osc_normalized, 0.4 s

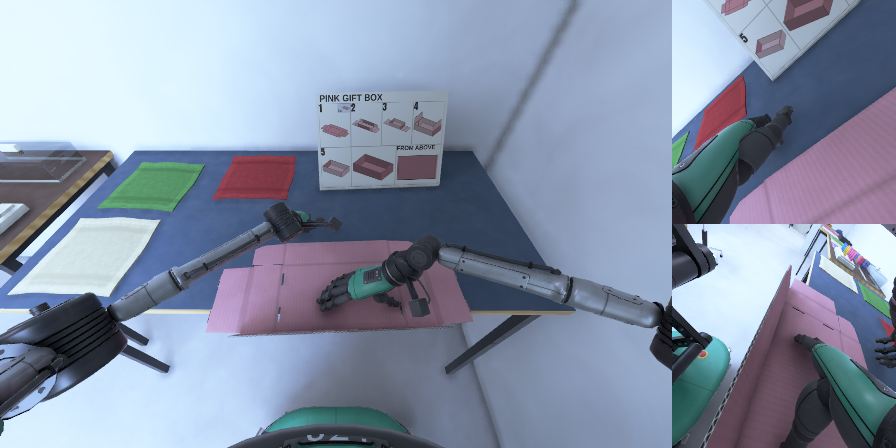R 353 -63 0, -13 -3 -99, 10 99 -4, 96, tips -8 -28 110, 26 140 102, 5 150 104, -17 141 101, -37 122 88. L 547 91 15, -1 1 -100, -100 -1 1, 0, tips 64 -96 79, 23 -80 105, 5 -84 111, -13 -78 105, -32 -69 91. Base. Head 0 44. Camera 111 0 575, 67 0 -74, 0 -100 0

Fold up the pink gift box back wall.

[0.017, -0.001, 0.060, 0.000, 0.000, 0.000, -1.00, -0.046, 0.007, -0.017, 0.000, 0.000, 0.000, 0.012, -0.012, 0.014, 0.009, -0.005, 0.007, 0.000, 0.000, 0.000, -0.003, 0.000, -0.028, 0.000, 0.000, 0.000, 1.00, 0.000, 0.000, 0.000, 0.000, 0.000, 0.000, 0.000, 0.000, 0.000, 0.000, 0.000, 0.000, 0.000, 0.000, 0.000, 0.000, 0.000, 0.000, 0.000, 0.000]
